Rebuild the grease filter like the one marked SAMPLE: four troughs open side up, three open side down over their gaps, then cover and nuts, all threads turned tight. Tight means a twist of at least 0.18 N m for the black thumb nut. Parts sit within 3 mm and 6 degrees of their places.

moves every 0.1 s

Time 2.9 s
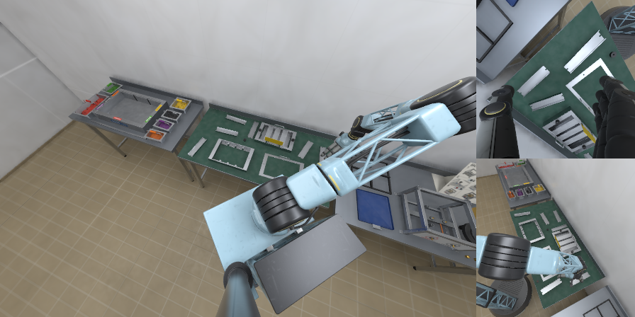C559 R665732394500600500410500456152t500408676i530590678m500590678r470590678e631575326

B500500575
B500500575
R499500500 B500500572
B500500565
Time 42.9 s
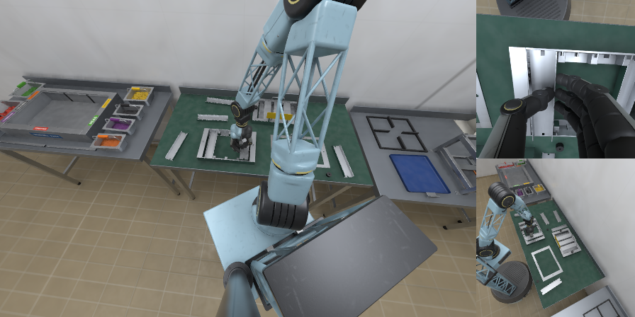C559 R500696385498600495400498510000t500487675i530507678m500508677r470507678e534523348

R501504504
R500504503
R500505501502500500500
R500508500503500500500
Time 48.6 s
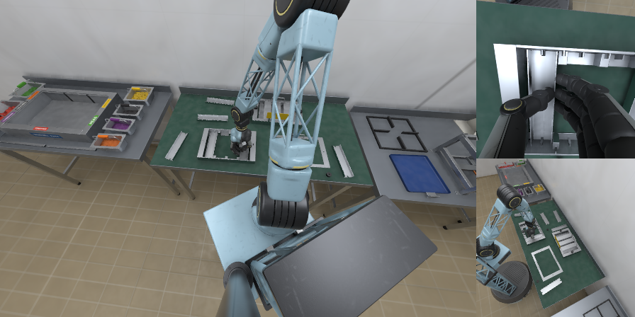C559 R500706386498600493400498508000t500487675i530508678m500508677r470507678e532530358

hold
Rt500505498i500498499m500498499r500497499
Rt500501500i500499500m500499500r500499500
Rt500499500i500501500m500501500r500501500
hold
Rt500499500i500501500m500502500r500501500
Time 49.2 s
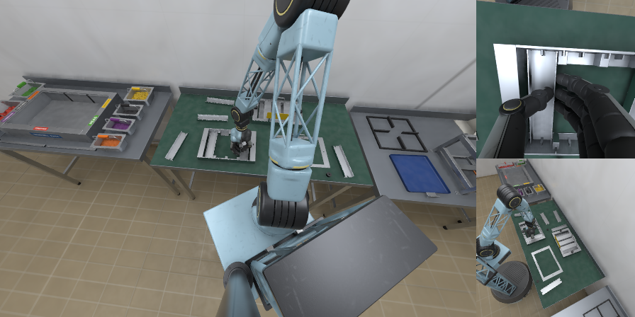C559 R500706386498600493400498508001t500485675i530509678m500509677r470508678e532530358

Ri500502500r500502500
Rt500495500i500505500m500505500r500505500
Rt500491500i500510500m500509501r500511500
Rt500493500
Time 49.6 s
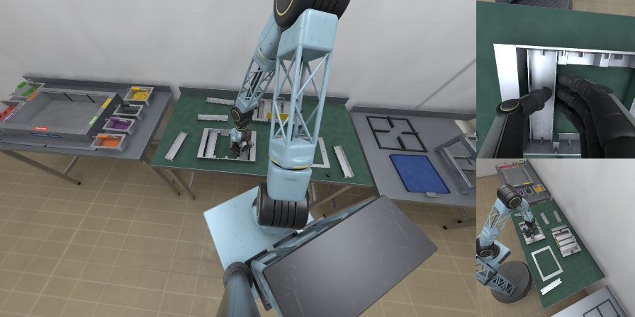C559 R500706386498600493400498508013t500479676i530515678m500515678r470515678e532530358

Rt500496500m500506500
Rt500500501m500503500
Rt500501500
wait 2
R500497500
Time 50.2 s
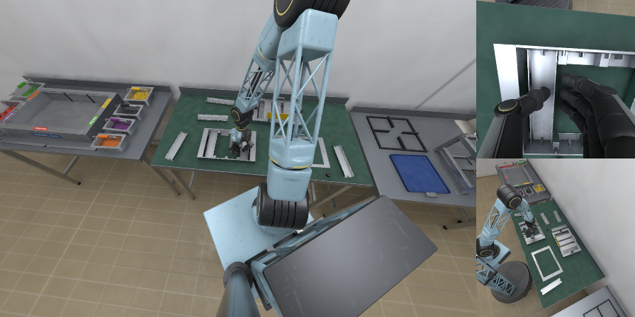C559 R500706386498600493400498508018t500478676i530519678m500519678r470519678e532530358

R500494500
R501488501
R501482501
R501479508
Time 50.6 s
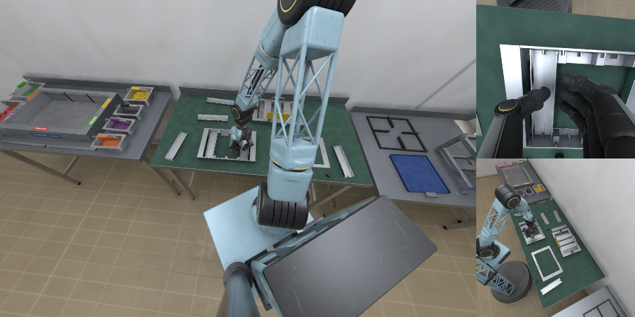C559 R500702386498600493400498508018t500478676i530519678m500519678r470519678e534528354

R501480519
R502486533501500500500
R503492545
R503497551501501499500e509514518
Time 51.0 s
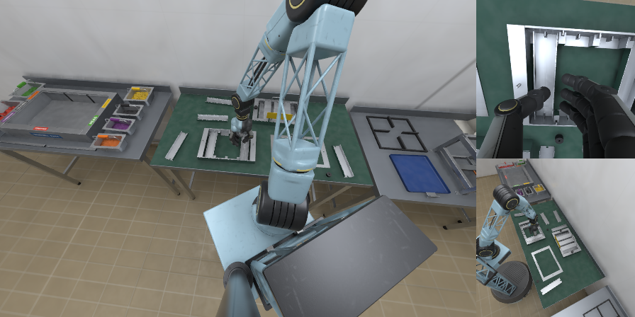C559 R501695398498600494400498508018t500478676i530519678m500519678r470519678e537527354

R503499555501502499500
R503500555502501500500
R503499555502501500500
R503500555502501500500
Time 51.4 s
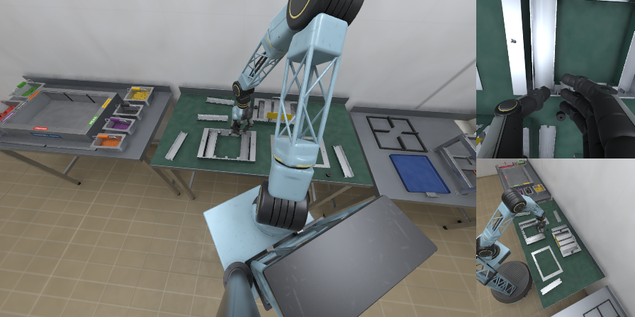C559 R502695417498600495400499510018t500478676i530519678m500519678r470520678e541535362

R503500556503501499500
R503500555503501499500
R503500555
R504500555502501500500
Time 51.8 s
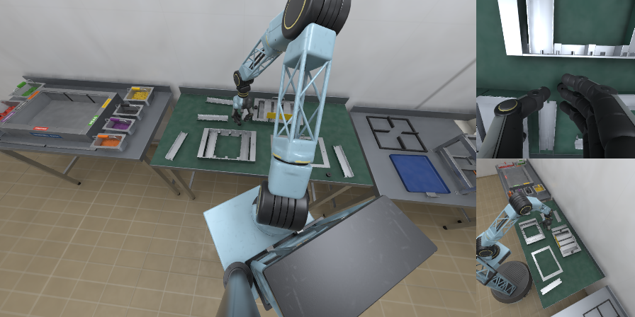C559 R504695442499600497401500511018t500478676i530519678m500519678r470520678e541543372

R504501554502501500500
R503500549503501499500
R502501542
R501502533502501500500
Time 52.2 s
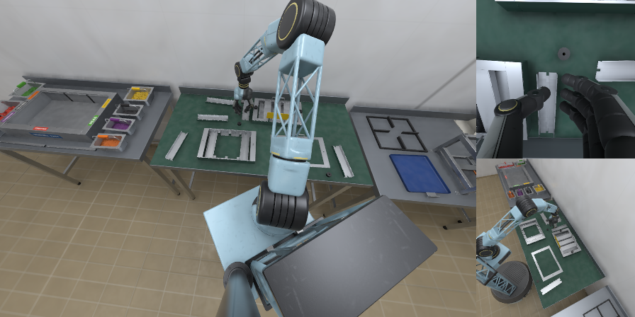C559 R505695460500600499401500512018t500478676i530519678m500519678r470520678e540553379

R501503523
R501504516
R500503510
R500503505
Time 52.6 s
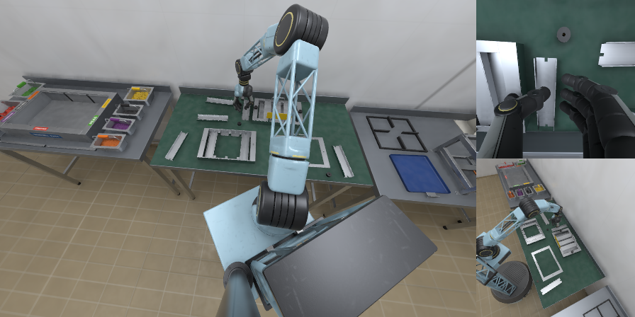C559 R506696470500600500401500513018t500478676i530519678m500519678r470520678e540558383

hold
hold
hold
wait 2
R501509504
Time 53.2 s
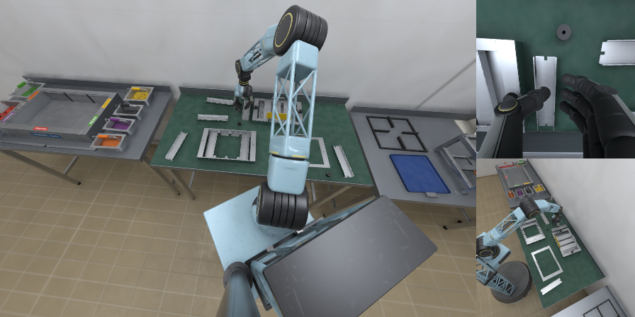C559 R506697470500600500401500513018t500478676i530519678m500519678r470520678e540558383

R501518508500499500500
R501523509
R501520507e501516510
R501514503501499500500e502511507
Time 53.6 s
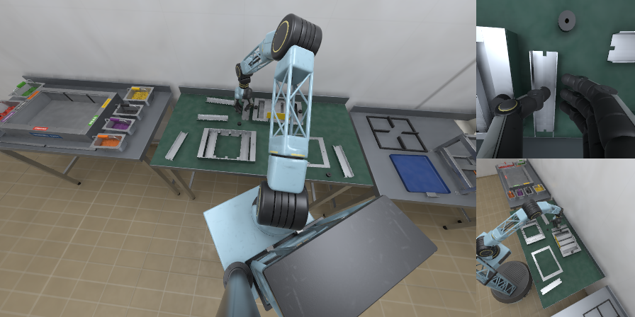C559 R506704473500600500401500512018t500478676i530519678m500519678r470520678e540565387

R500511501e501507504
Re500503502
hold
R500501500
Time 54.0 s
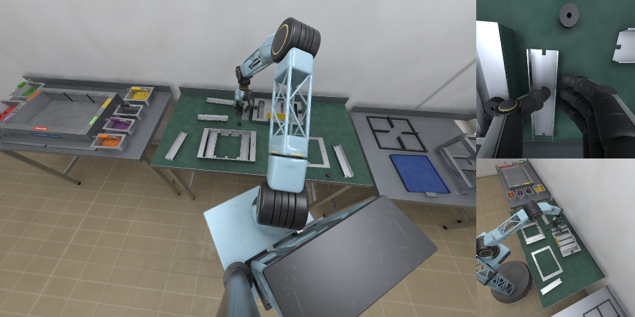C559 R506707474500600500401500511018t500478676i530519678m500519678r470520678e540567389

hold
hold
Rt500502501i500496500m500497500r500496500
Rt500504501i500494500m500495500r500495500
Rt500504500r500495500
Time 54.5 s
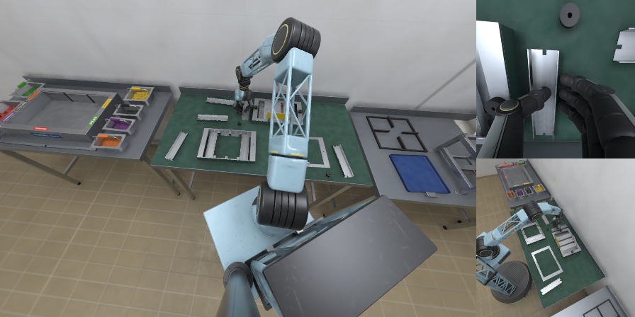C559 R506707474500600501401500511014t500480676i530516678m500517678r470517678e540566389

Rt500505500i500494500m500495500r500495500
Rt500506500i500494500m500495500r500495500
R498501500500500500500i500494500m500495500r500495500
Rt500500499i500498500m500495500r500494500
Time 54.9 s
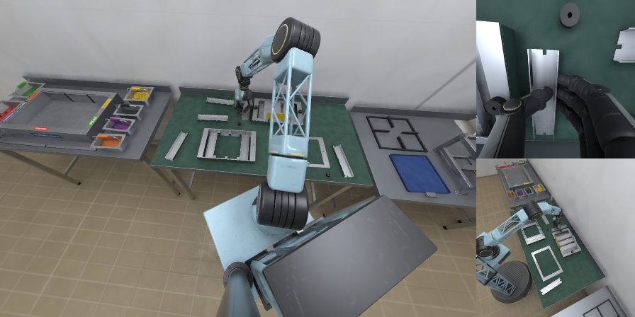C559 R506707474500600501401500512005t500483677i530511679m500511678r470511679e540566389

Rt500503499i500498499m500499500r500499500
Rt500506498i500496498m500499499r500498499
Rt500507497m500499498r500498498
R501500500t500507497i500496498m500497498r500497498
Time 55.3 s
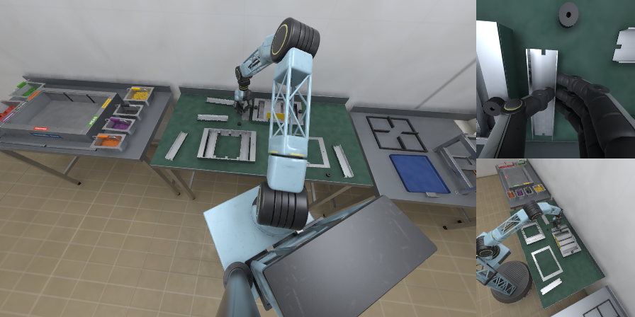C559 R506707474500600500401500511000t500487675i530509678m500509677r470509678e540567389

Ri500495498m500497499
R501498500t500507498r500496499
R500496500i500495498m500497499
R500492500t500508497i500495498r500495498
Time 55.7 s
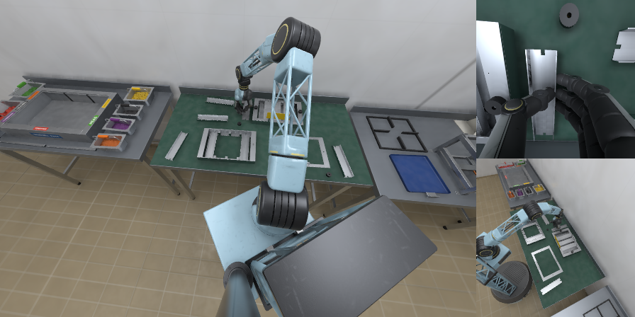C559 R506707473500600500401500511000t500487675i530508678m500509677r470509678e540566388

R500488500t500509497i500494498m500496499
R500483500
R500479499
R500482499t500510495i500493497m500495498r500494497
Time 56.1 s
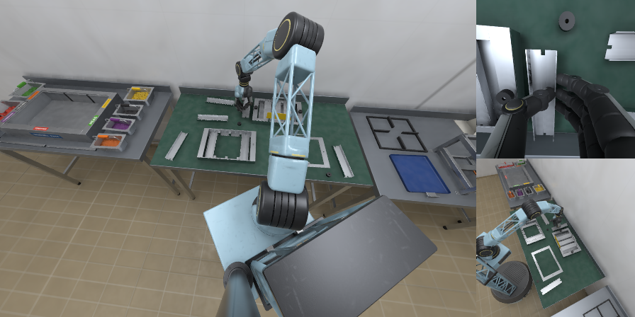C559 R506701473500600501401500511000t500488675i530508678m500509678r470509678e540563386

R500490500
hold
hold
hold
hold
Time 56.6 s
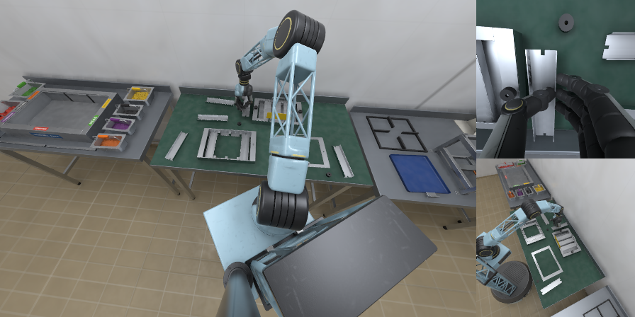C559 R506698474500600500401500511000t500488675i530508678m500509677r470509678e541562386

R498493492
R495486482
R492482468499500500500
R489485458
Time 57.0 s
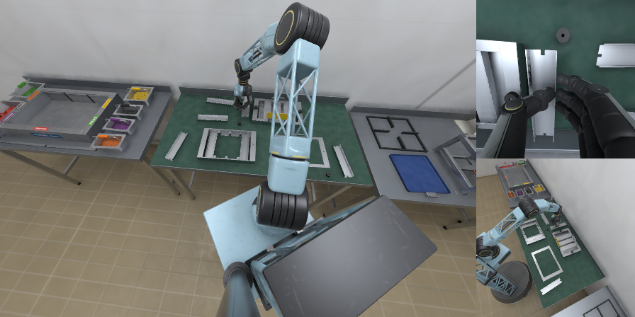C559 R504694467500600500401500512000t500488675i530508678m500509677r470509678e540555382

R487491449
R485494443499500499500
R485497440
R485499441498499500500
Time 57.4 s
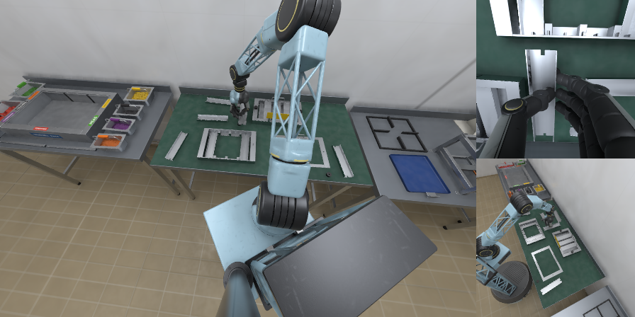C559 R499692446500600500401501512000t500488675i530508678m500509677r470509678e537543371

R485500441
R485500441498500500500e494479479
R484500441498500500500e492480479
R485500441
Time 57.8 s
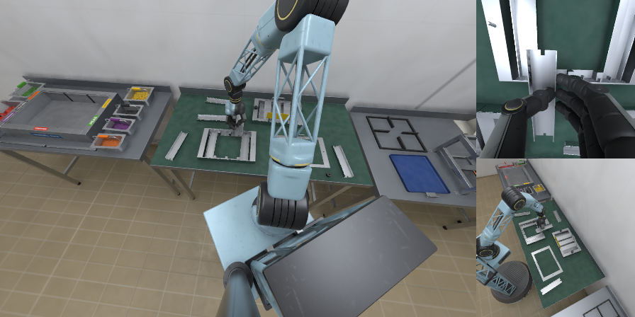C559 R492692422500600498401500511000t500488675i530508678m500509677r470509678e534534362

R485499441498499500500
R485499442
R487500448498500500500
R489502456498500500500
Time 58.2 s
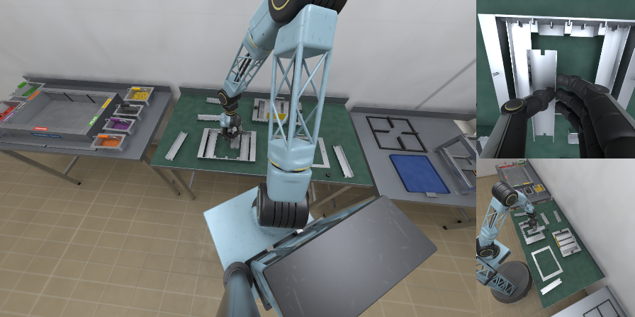C559 R486692399500600497401500510000t500488675i530508678m500509677r470509678e528526353

R492504467498500500500
R494505476
R496505485
R498504492
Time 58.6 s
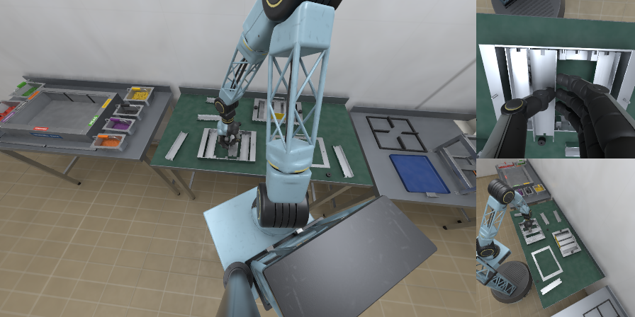C559 R483694388500600495401501510000t500488675i530508678m500509677r470509678e524524350

R498502497
hold
hold
hold
hold
